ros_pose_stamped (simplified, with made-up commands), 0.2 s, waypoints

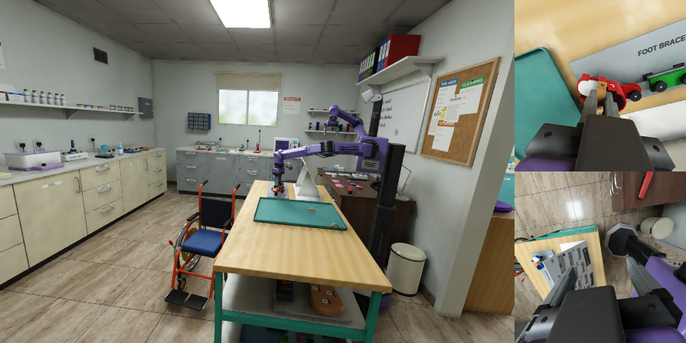R 360 -200 461, 0 0 -100, -94 -35 0, 94. L 635 352 99, 0 0 -100, -18 -98 0, 15. Base. Camera 164 1808 523, 39 -89 -22, -91 -41 5
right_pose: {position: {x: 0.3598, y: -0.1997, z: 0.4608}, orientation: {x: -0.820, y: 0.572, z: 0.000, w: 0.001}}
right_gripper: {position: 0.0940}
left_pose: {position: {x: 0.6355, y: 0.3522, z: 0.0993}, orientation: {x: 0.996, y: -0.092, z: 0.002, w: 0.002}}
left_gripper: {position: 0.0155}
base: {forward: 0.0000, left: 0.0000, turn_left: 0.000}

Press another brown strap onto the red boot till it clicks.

right_pose: {position: {x: 0.3603, y: -0.2004, z: 0.4604}, orientation: {x: -0.820, y: 0.572, z: 0.000, w: 0.001}}
left_pose: {position: {x: 0.6351, y: 0.3520, z: 0.0980}, orientation: {x: 0.996, y: -0.093, z: 0.004, w: 0.002}}
left_gripper: {position: 0.0005}
